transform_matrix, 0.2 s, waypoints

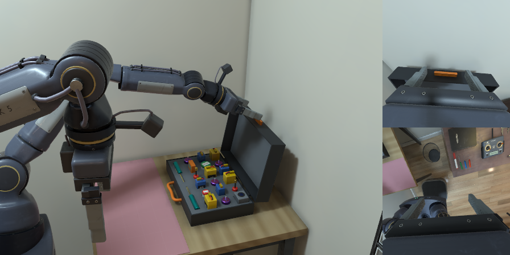R 366 -254 1255, 0 0 -100, 0 -100 0, 110. L 777 389 1094, 87 15 -47, 17 -99 0, 95. Base. Camera 444 -771 1669, 10 87 -47, 99 -12 0
right matrix: 1.000 0.000 -0.002 0.366 0.000 -1.000 0.001 -0.254 -0.002 -0.001 -1.000 1.255; gripper: 0.110
left matrix: 0.466 0.171 0.868 0.777 0.083 -0.985 0.149 0.389 0.881 0.003 -0.473 1.094; gripper: 0.095
base: 0.000 0.000 0.000

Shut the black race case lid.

right matrix: 1.000 0.000 -0.001 0.366 0.000 -1.000 0.001 -0.253 -0.001 -0.001 -1.000 1.255
left matrix: 0.466 0.171 0.868 0.789 0.083 -0.985 0.150 0.392 0.881 0.003 -0.474 1.076
